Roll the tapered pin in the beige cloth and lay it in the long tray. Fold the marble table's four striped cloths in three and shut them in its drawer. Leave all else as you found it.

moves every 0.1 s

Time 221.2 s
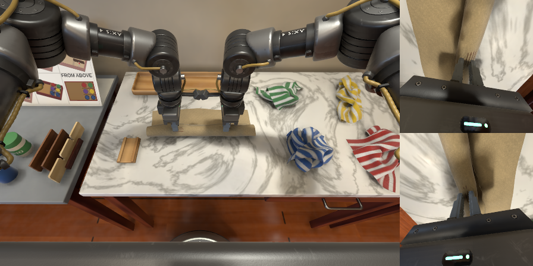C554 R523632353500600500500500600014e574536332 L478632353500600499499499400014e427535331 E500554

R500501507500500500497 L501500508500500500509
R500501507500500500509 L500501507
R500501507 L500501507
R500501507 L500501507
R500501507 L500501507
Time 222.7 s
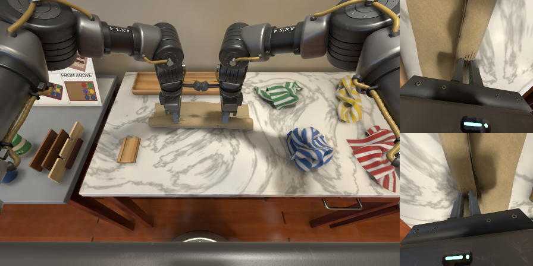C554 R523632363500600499500501600013e569537332 L478633363500600499499499400014e432537332 E500554

R500503507 L500502507501500500497
R500503507 L500503507501500500493
R500503507 L500503507500500500493
R500503507 L500503507500500501504
R500503505 L500504505
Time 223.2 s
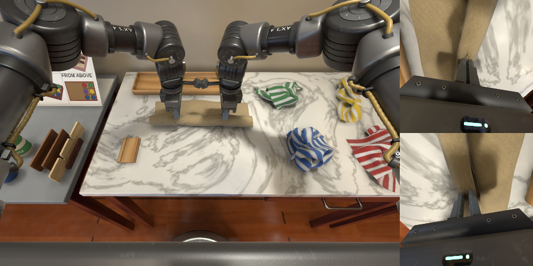C554 R523632366500600499500501600013e567537333 L478632367500600499499499400007e434537332 E500554

R500504503
hold
hold
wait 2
R500500501 L500500501
R500496501 L500497501
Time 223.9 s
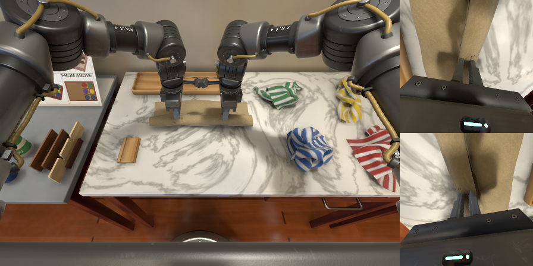C554 R523632367500600499500501600013e567537332 L478632367500600500499500400013e434537332 E500554

R500492501 L500493501
R500489500 L500488500
R500488499 L500487499
R500490499 L500490499
R500495500 L500495500
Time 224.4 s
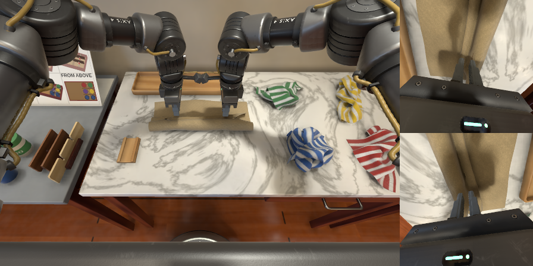C554 R523627366500600500500500600013e568534332 L478627367500600500499500400013e434534331 E500554

hold
hold
hold
L500500499
R500500499501500500505 L500501499501500500505
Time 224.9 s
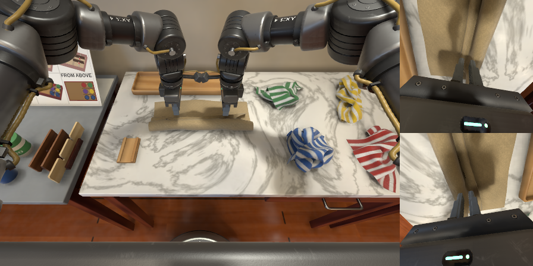C554 R523627366500600499500501600013e568533331 L478627367500600500499500400013e434533331 E500554

R500501498504500500500 L499502498503500500500
R500502496507500500516 L499502495507500500515
R500502493512500500500 L500502492512500499500
R500502491516500499510 L500502490516500499511
R500502490518500500500 L500502489518499500500
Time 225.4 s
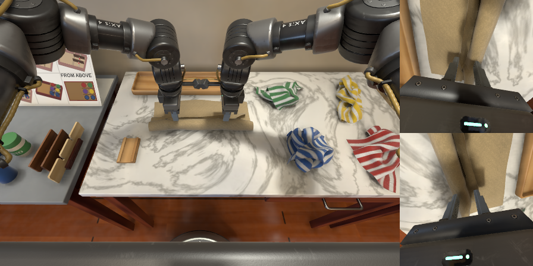C554 R523628364500599513500487599035e573533331 L478628364500599512499512401035e427533331 E500554

R499503490518500500511 L500502488518499500510
R500503490518501500500 L501503488518500500500e501499500
R500503491517500500506 L500503490517500500506e504498500
R500503493514500500500 L500503492514500499500
R500504496510500500500 L500504495510500499500
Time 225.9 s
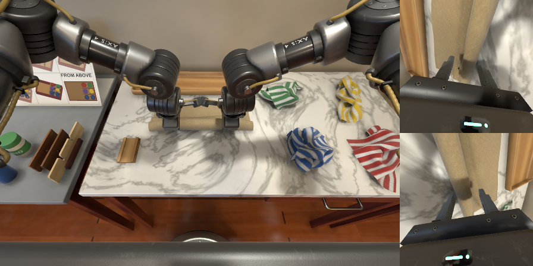C554 R523629359500589545501455589056e573533331 L478629358501589545500545411055e427533331 E500554

R499507500506500500500 L500507500506500500500
R500510504 L500510504
R501512507 L500512507
R501512507500500500497 L500512507
R500511507 L500511507
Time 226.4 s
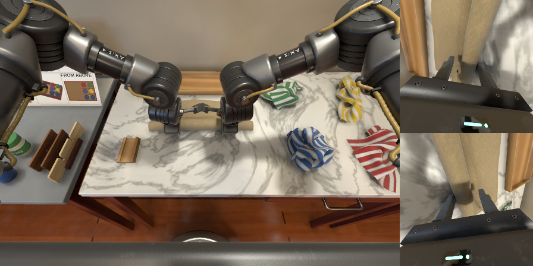C554 R523634361500587550501450587056e572538332 L478634360501587550500550413055e428538331 E500554

R500509506 L500510505
R500505503 L500505503
R500502501 L500502501
hold
hold
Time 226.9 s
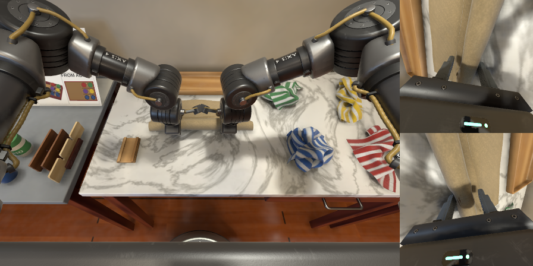C554 R523637363500586550501450586053e572540332 L478637362501587550500550413055e428540332 E500554

hold
hold
R500501499500500500493 L500502500500500500491
R500501498500500500483 L500503499500500500481
R500502497 L500503498
R500502497 L500501498
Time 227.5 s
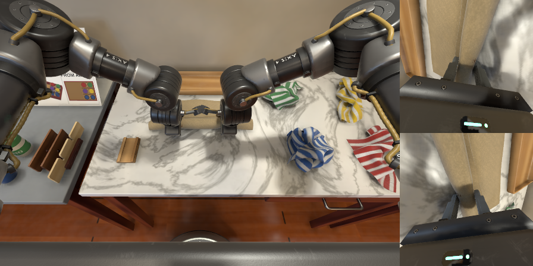C554 R523637362500586550501450586037e572540332 L478638361501587550500550413036e428540332 E500554

L500500498
hold
hold
R500501499499500500493 L500500500500500500493
hold
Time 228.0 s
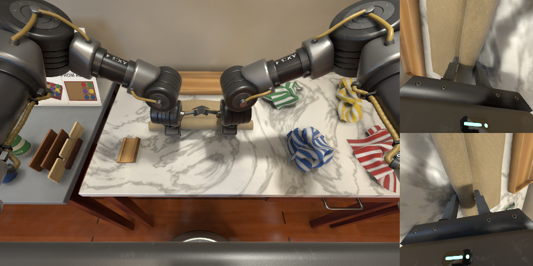C554 R523637362500587550501450587036e572541332 L478638361501587550500550413036e428540332 E500554

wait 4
R500500500
hold
hold
R500500493497500500500 L500499493497500500500
R500499486494500500500 L500498486493501500500
R499499482491500500500 L500497481491501501500
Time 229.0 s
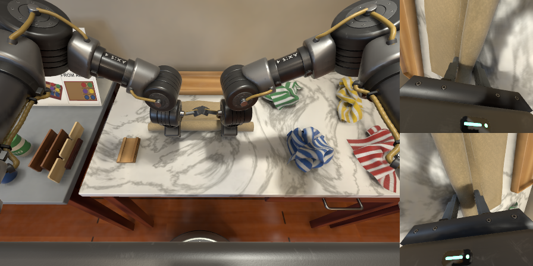C554 R523637359500589546501454589036e573540332 L478637358501589546500546411035e428540332 E500554

R499498481490500499500 L500497480490500501500
R499498480489500499500 L500497480488500500500e498492499
R499498480487499500500 L500497481487500500500
R499497480485499501500 L500497481485500500500
R500497480483500501500 L500498481483500500500
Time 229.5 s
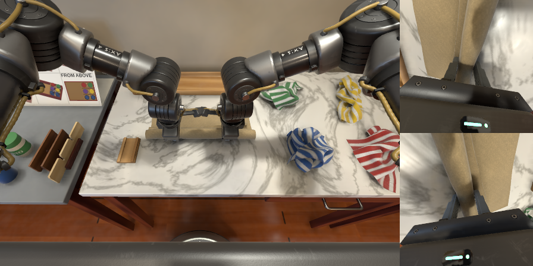C554 R523637348501597525501475597036e575538332 L478636348500597525499525403035e426537331 E500554

R500497481482500500500 L501497483482500500500
R499497483482500500500e501498500 L500497485481500500500
R499498486482499500500e498499500 L500498488481500500500
R499499489482499500500e497502501 L500499491482499500500
R500499493482500500500e493504501 L501499494482499500500
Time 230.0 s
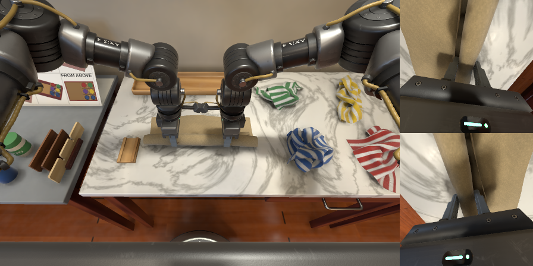C554 R523636340501600492501508600036e575538332 L478636340500600492499492400035e426538331 E500554

R500499496482500501500 L501499496482500500500
R500500498482500501500 L500500497482500500500
R500500498482500500500 L500500499482500500500
R500502498482500500500 L500502499482500501500
R500503499483500500500 L500503500482500501500
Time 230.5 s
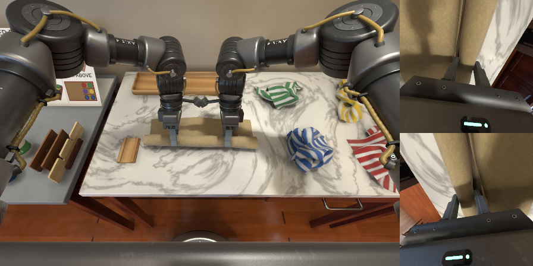C554 R523636339500592460501540592036e567542332 L478636339499592460499460408035e434542332 E500554

R500503500484500500500 L500503500483499501500
R500503501486499500500 L500503500486499500500e536509496
R499502501491499500500 L500502501492500500500
R499500500497500500500
hold
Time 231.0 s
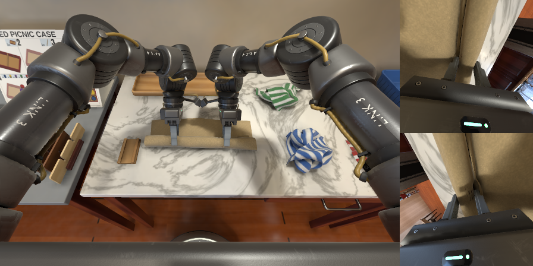C554 R523638339500582443501557582036e552548332 L478638340500582442499442418035e449547331 E500554

hold
hold
L500502499
R500500499500500500512 L500501498500500500513
R500499497500499501500 L501501496501499501500
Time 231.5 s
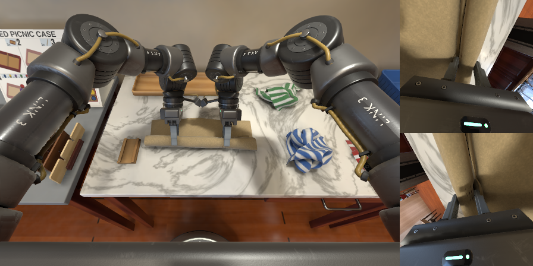C554 R523638339500582443501557582036e553548332 L478638340500582442499442418035e449547331 E500554

R500498495500499501518 L501500495502499501519
R500498496503500501500 L500500496503500501500
R501501499506500500500 L499501499507500500500
R501501502511500500500 L500501501511500500500
R500500502515500500500 L499500502515500500500
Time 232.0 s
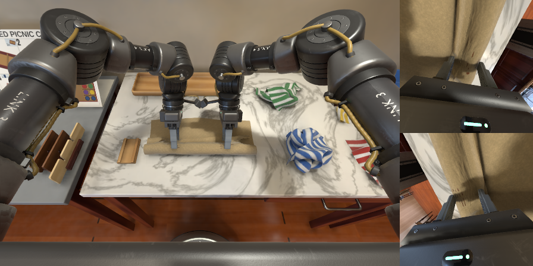C554 R523637338500585448500552585054e561545333 L478637338499586449500449414055e440545332 E500554

R500500502518500500500 L500500502518500500500
R501501503518500500503 L500501503519500500500
R500503504518500500500e519490498 L500503504518500500500
R500505505519501499500 L500505505518500500500
R501506505519501500500 L500507505519500500500
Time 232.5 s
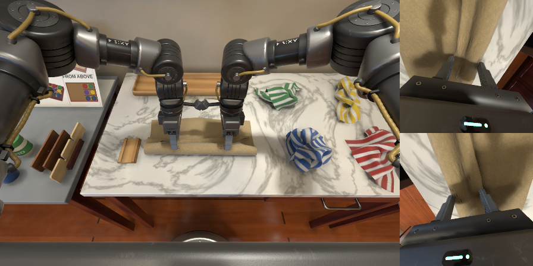C554 R523636339500598479500521598058e573539333 L478636339499598479500479402055e428540333 E500554

R500509505519500500500 L500509505520500500500
R500511506519500499500 L499511506520499500500
R500507505519501499500 L500507505519500499500
R500500502519501500500 L500501502519500500500
R500498499518500500497 L500499499518500500500e509495500
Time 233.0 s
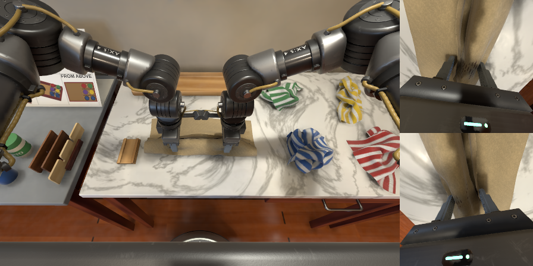C554 R523638340500599512501488599057e576538331 L478638340499599513500513401054e426539331 E500554

R501500501518500500509 L500500500518500500500
R501502503517500500508 L500501503518500500500
R500502504517500500500 L500501504517500500500
R499500503516500500500 L500500503516500500500
R500500501514500499500 L500500501513500500500
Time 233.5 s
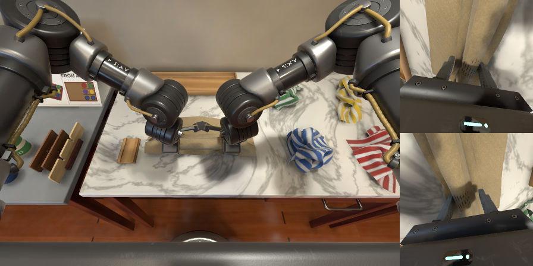C554 R523638341500592540501460592055e568539332 L478638341499592540500540408054e434539332 E500554

R500500501510500500500 L500501501509500500500
L500502501505500500500
hold
hold
hold
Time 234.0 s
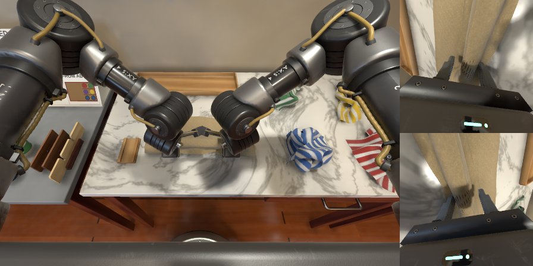C554 R523637341499587550501450587055e564540333 L478637341500586551500551414054e438540332 E500554

hold
hold
R500503501500500499491 L500504502500500500492
R501503499 L500504500
R501504498500500500485 L499504498499500500482
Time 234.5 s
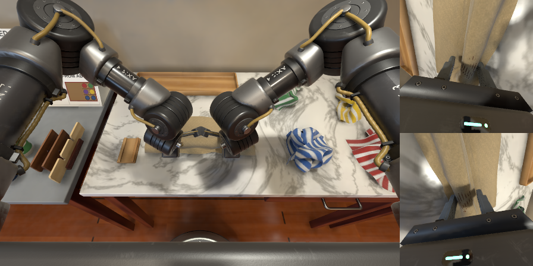C554 R523638341500587550500450587046e563540333 L478637341500586551500551414045e438540332 E500554

R501503497 L499504497
R500502496 L500502496
hold
hold
L500502500
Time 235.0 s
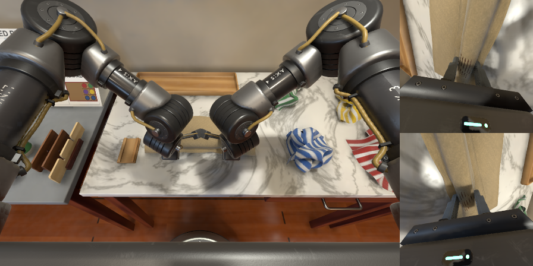C554 R523638340499586550501450586036e562541333 L478638340500586550500550414036e438540332 E500554

R500501500499500500492 L500502499500500501493
R500502499
L500503499499500500493
R500502499500500499504 L500503499499500500504
hold
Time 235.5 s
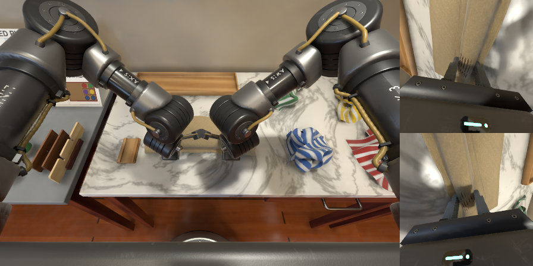C554 R523638340500586550500450586035e562541333 L478638340500586551499551414035e439541332 E500554

hold
hold
hold
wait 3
R500500499494500500500 L499501499493500500500
R501499498488500500500 L499500498488500500500
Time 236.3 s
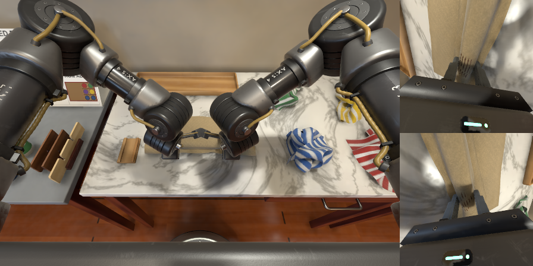C554 R523638339500588548500452588035e563540333 L478638340500587548499548413035e438540332 E500554

R501498499485501500500e525491499 L499498499484500500500
R501496499484501500500 L499497498483500500500
R500496498483500500500 L499497498483500500500
R500497497483500500500 L499498497482500500500
R501498498483500501500 L499498498482500500500
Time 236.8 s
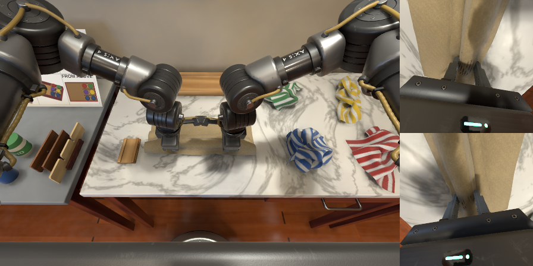C554 R523637338500598518500482598035e573538332 L478638338500598518499518402035e426539332 E500554

R501498498482500501500 L500498498482500500500
R501499498482500500500 L500499498483500500500e497500500
R500499498483500500500 L499499498483499500500
R500499498483500500500 L499499498483499500500
R500499498483500500500 L499500498483500500500
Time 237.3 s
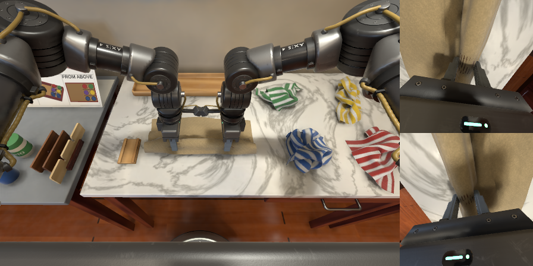C554 R523638337500599486500514599035e576540332 L478638337500599487500487401035e425540332 E500554

R501499499483501500500 L499500499483500501500
R501500499483501500500 L500500499482500501500
R501500499483500500500 L500500498483500500500
R501501499483500500500 L499500498483500500500
R500501499483500500500 L498501499483500501500
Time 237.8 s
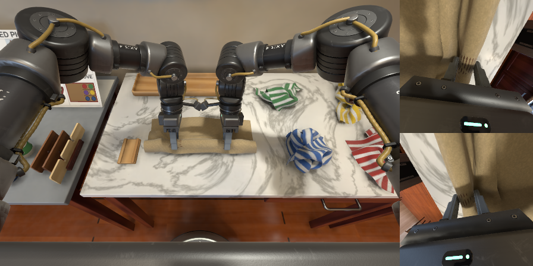C554 R523638336499590456500544590035e568544333 L478638337500590456499456410035e433545332 E500554

R501502499484500499500 L499502499483500501500
R501502499485500499500 L500502499485500501500e538507498
R501501500487500500500e465508497 L500501500487500501500
R500500500492500500500
L499500500498500500500
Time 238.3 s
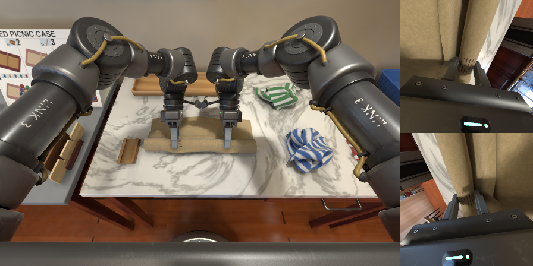C554 R523638337499578438500562578035e552548332 L478638337500579438500438421035e450548331 E500554

L499501499
hold
hold
R500496497499500499500 L500497497499500501500
R500491495 L500492494498500501500
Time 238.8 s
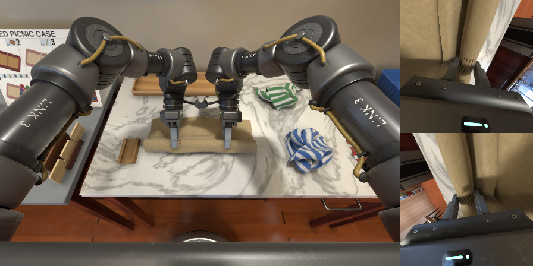C554 R523637336500578437500563578035e552548332 L478637336500578437500437422035e450548331 E500554

R500488493498500499500 L499488493497500500500
R500487493 L500487493497500500500
R500487493498500500500e504487499 L500488493
R500487493497500500500e503486501 L500487493498500501500
R500487493 L500487493497500500500e497488501
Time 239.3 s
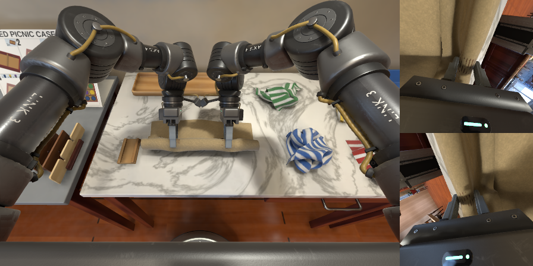C554 R523631332500576434500566576035e554542332 L478631333499575434500434425035e448544331 E500554

R500488494498500500500 L500488493e497486498
R500487494 L500487494498500500500e496486500
R500487494498500500500 L500487494e497488498
R500487494 L500487495498500500500
R499490494498500499500 L499489495
